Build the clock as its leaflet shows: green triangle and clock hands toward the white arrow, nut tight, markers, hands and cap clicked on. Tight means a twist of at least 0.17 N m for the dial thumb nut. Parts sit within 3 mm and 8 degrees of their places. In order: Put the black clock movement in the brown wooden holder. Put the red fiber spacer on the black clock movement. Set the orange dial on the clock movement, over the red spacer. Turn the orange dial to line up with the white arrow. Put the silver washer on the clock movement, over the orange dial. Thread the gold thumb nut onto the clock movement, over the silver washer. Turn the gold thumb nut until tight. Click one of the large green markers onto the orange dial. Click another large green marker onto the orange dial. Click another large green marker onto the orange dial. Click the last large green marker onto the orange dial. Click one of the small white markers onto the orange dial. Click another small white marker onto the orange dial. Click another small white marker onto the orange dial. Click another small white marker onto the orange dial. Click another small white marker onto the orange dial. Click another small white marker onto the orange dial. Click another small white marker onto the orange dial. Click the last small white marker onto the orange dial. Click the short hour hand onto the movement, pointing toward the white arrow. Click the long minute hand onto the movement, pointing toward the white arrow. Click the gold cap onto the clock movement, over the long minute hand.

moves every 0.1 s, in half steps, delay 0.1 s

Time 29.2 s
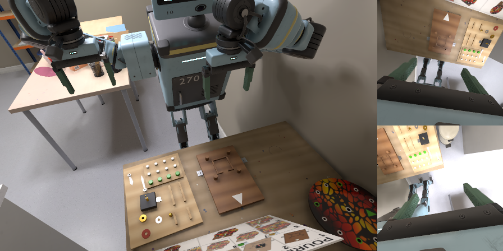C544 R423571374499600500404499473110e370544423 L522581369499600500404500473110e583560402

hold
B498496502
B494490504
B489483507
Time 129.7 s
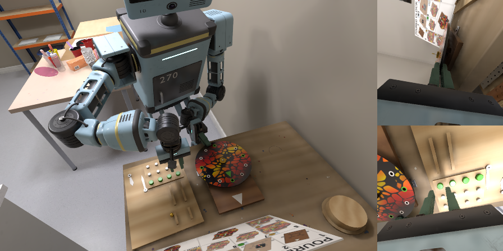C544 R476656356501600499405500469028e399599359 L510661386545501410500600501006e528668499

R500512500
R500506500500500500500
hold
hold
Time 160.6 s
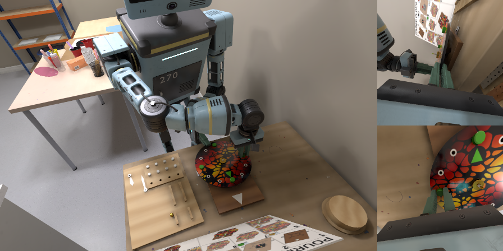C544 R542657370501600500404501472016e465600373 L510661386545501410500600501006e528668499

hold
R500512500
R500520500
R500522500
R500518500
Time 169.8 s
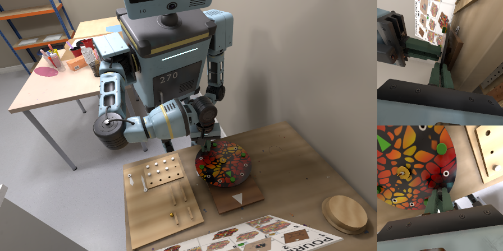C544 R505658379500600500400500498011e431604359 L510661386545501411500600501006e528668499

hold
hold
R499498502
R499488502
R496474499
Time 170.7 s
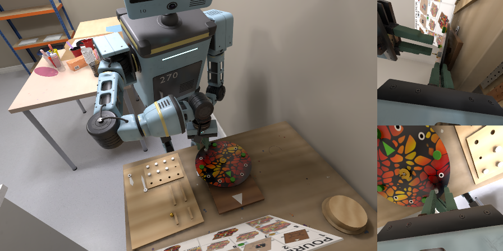C544 R501652377501600500400501495021e426601358 L510661386545501410500600501006e528668499

R386500449499476502500
R387502451500476500500e379480513
R398506457500478500500
R415512462502480501500
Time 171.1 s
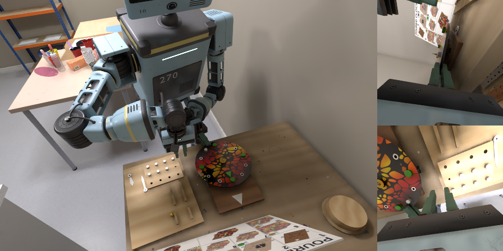C544 R477651367501600499402500478021e401598359 L510661386545501410500600501006e528668499

R447526475501488502500
R476534489
R495530496
R498520499
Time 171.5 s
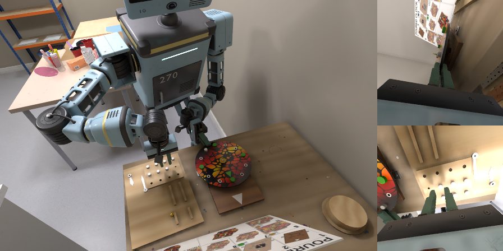C544 R465656361500600500405500469021e388598362 L510661386545501411500600501006e528668499

R500512500
R500508500
hold
hold
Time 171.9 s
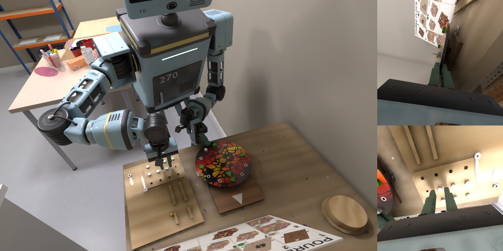C544 R465659361500600500405500469021e388599363 L510661386545501411500600501006e528668499

hold
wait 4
R500516500
R500528500
R500522500501500498500
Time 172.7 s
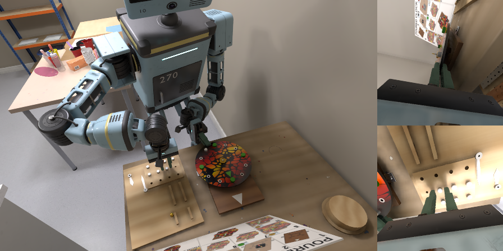C544 R464661361500600500405500469021e388599363 L510661386545501411500600501006e528668499

R502506501501500498478
hold
R500500500
hold
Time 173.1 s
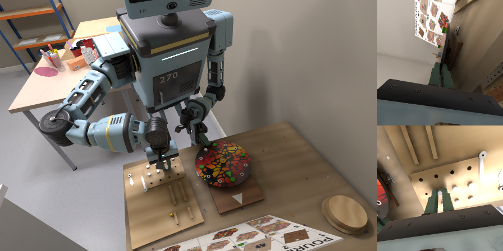C544 R465663361500600500405500469012e388601363 L510661386545501411500600501006e528668499

R500498500
R500486500
R502472501
R513454504
R530444511
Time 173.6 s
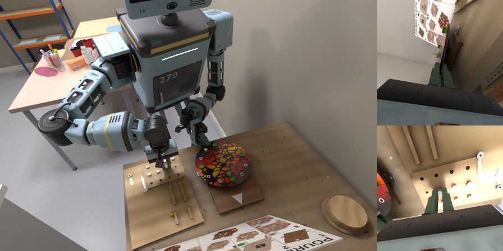C544 R465660361501600500405501469011e388600363 L510661386545501411500600501006e528668499

R570458525499502502500
R605482538e613500472
R625496548500502500500e632504477
R627498549
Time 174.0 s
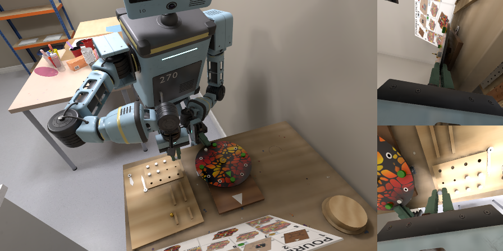C544 R479652367500600500405500470011e403598358 L510661386545501411500600501006e528668499

R627500549499502498500
R627500549
R625500548500502500500
R614502543500502500500
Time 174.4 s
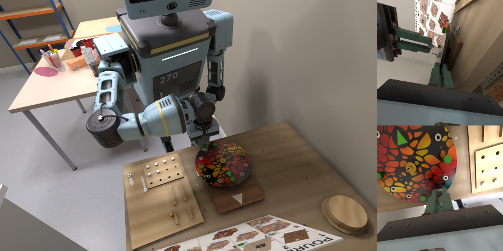C544 R506651377500600500404500471011e432600359 L510661386545501411500600501006e528668499

R586508532
R554516521499502498500
R525518508
R506516502
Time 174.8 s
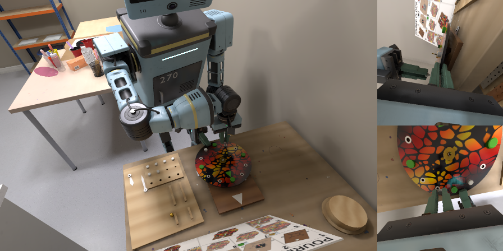C544 R526653385500600500404500472011e452600365 L510661386545501410500600501006e528668499

R501512498
R501508498
hold
hold
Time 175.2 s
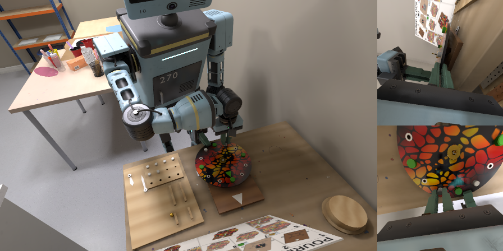C544 R527655385500600499404500473011e452602366 L510661386545501410500600501006e528668499

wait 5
R498504499
R498506501
R499508502
R500508500
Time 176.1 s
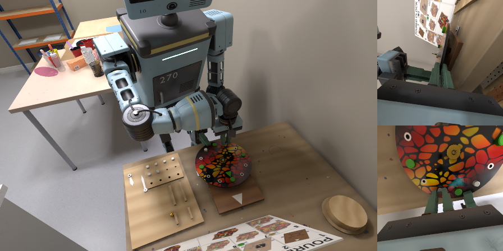C544 R526656385500600499404500473011e452602365 L510661386545501410500600501006e528668499

R500508500
R500508500
hold
hold
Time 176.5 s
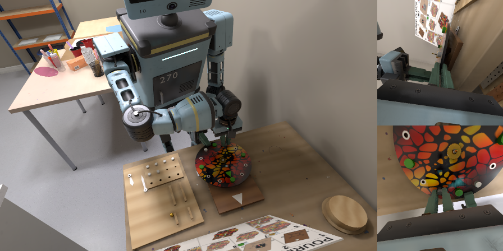C544 R526657385500600499404500473011e452603366 L510661386545501410500600501006e528668499

R500512500
R500520500
R500520500
hold
R501508498
R501498498
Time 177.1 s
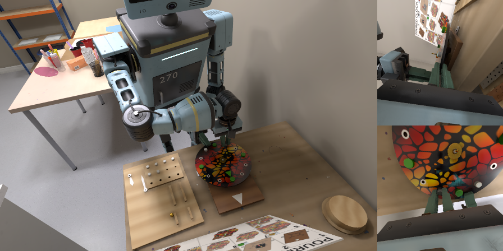C544 R526658385501600499404500473011e452603366 L510662386545500410500600500006e528668499

R500496500
hold
hold
R501500498
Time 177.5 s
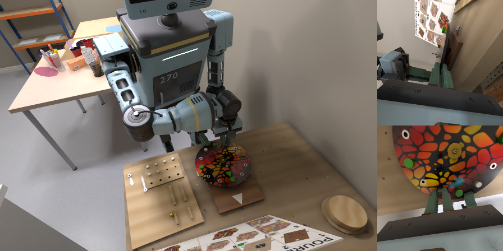C544 R526658385500600499404500473011e452603366 L510661386545501411500600501006e528668499

R501502498500500500510
hold
hold
hold
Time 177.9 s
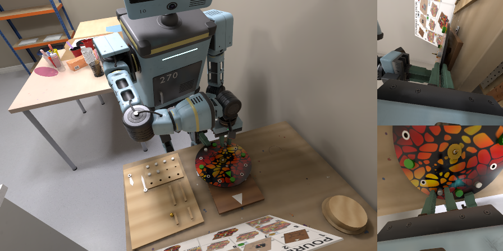C544 R526658385500600499404500473021e452603366 L510661386545501411500600501006e528668499

R499498502
R500488500
R496474499
R476468491
R449470480
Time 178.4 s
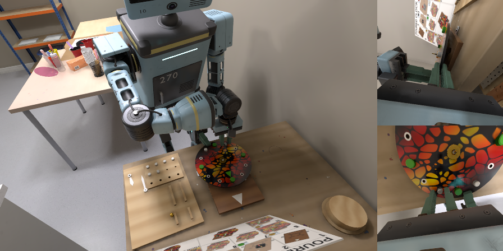C544 R526655385500600499404500473021e452602365 L510661386545501411500600501006e528668499

R418482467500498500500
R392494457
R379502453502498501500
R379502453
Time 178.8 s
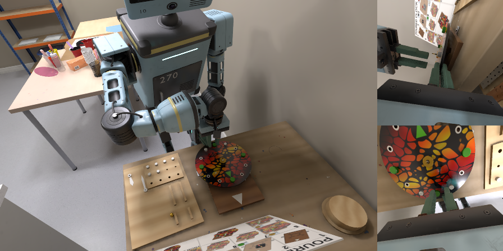C544 R510651379501600499404500472021e435599359 L510661386545501410500600501006e528668499

R380500453501498502500
R380500453
R378502455500498500500
R380502455500498500500
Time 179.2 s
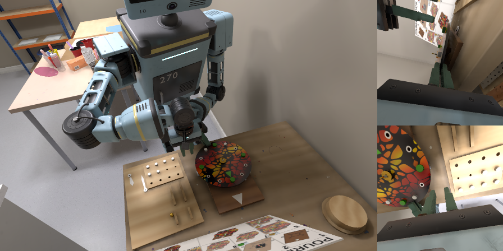C544 R483651369500600500404500471021e407598358 L510661386545501411500600501006e528668499

R389506458
R409512464501498502500e409486533
R441524476e445492523
R472534487
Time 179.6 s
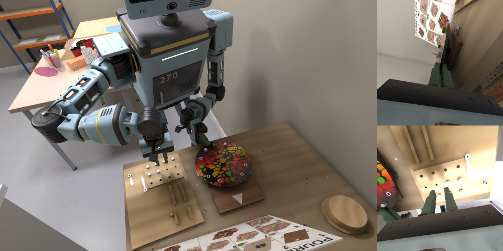C544 R460652360501600500405500469021e383596364 L510661386545501411500600501006e528668499

R490532497500500500500
R499520498
R500512500
R502508501
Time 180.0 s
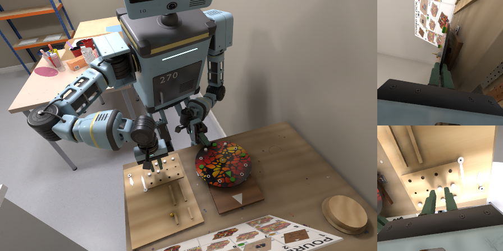C544 R456658358501600500405501469021e379597366 L510661386545501411500600501006e528668499

hold
hold
hold
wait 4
R500516500
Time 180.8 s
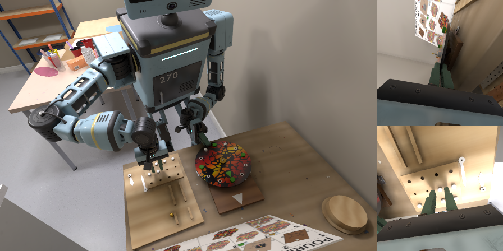C544 R456659358501600500405500469021e380597366 L510661386545501411500600501006e528668499

R500528500
R500522500
R500508500500500500478
hold
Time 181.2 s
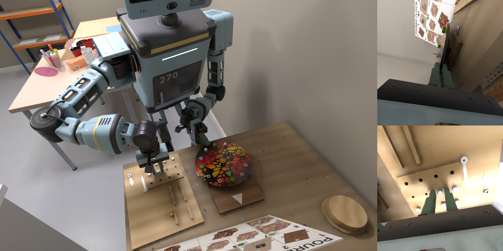C544 R456663358500600500405500469021e380599366 L510661386545501411500600501006e528668499

hold
hold
R500498500
R500486500
R502472499
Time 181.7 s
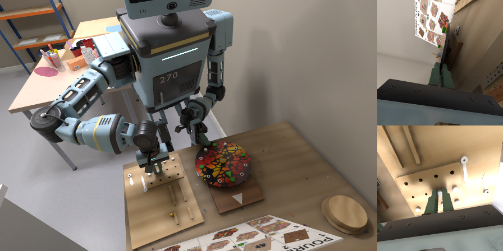C544 R456663358501600500405500469011e380599366 L510661386545501411500600501006e528668499

R510454501
R525446508
R560458516499502502500
R596480523e597502463
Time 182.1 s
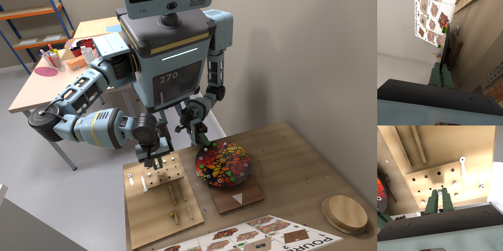C544 R459654359501600500405501469011e382596365 L510661386545501411500600501006e528668499

R617494527500502500500e617506465
R620498530500504500500
R616500531
R605502526499502498500
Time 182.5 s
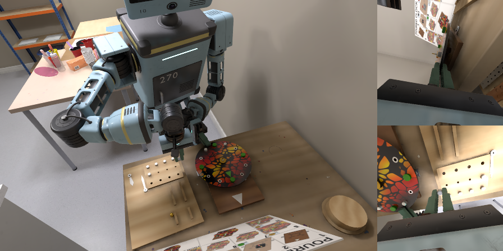C544 R482651365500600500404500471011e405598358 L510661386545501411500600501006e528668499

R578508519499502498500
R547514512
R522518504
R506516502
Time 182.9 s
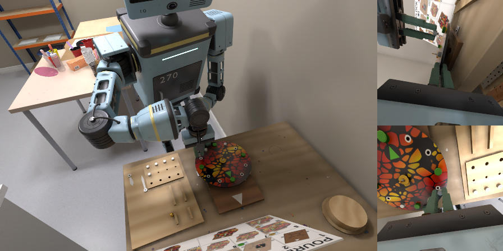C544 R499653369500600499404500473011e423600358 L510661386545501411500600501006e528668499

R498512499
R498508499
hold
hold
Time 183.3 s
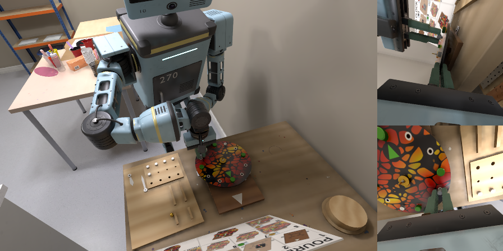C544 R500656369500600499404500472011e424601358 L510661386545501411500600501006e528668499

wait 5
R501502498
R501506498
R500508500
R500508500
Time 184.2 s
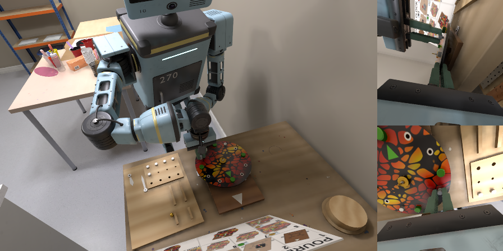C544 R500656369500600499404500472011e424601358 L510661386545501411500600501006e528668499

R500506500
R500508500
hold
hold
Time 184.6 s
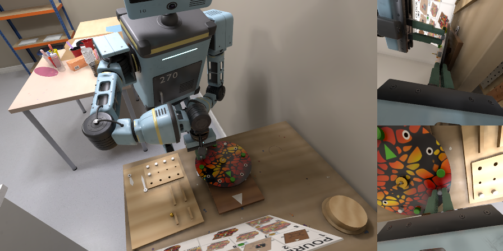C544 R500658369500600499404500472011e424602358 L510661386545501411500600501006e528668499

R500512500
R500520500
R500520500
hold
R500508500
R500498500
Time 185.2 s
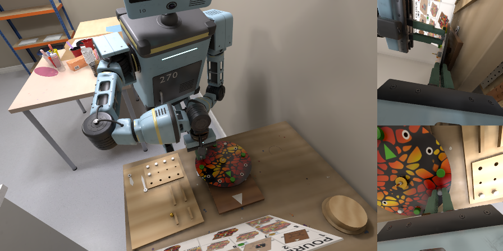C544 R500658369501600499404500472011e424602358 L510661386545501411500600501006e528668499

R500496500
hold
hold
R501500498
R501502498500500500510
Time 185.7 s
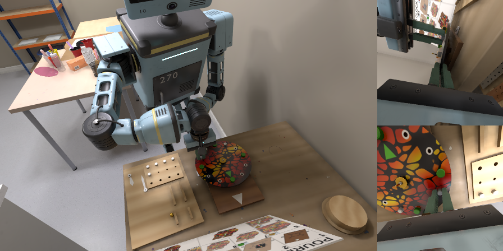C544 R500658369500600499404500472011e424602358 L510661386545501411500600501006e528668499

hold
R500502500
hold
R500500500
R500486500
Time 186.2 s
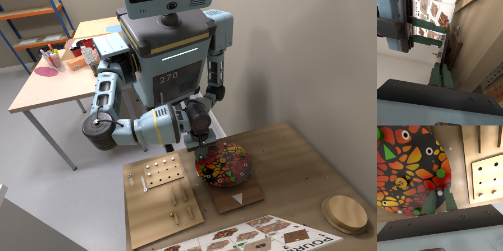C544 R500658369500600499404500472021e424602358 L510661386545501411500600501006e528668499

R496474499
R479468494
R456470487
R427482480502498501500
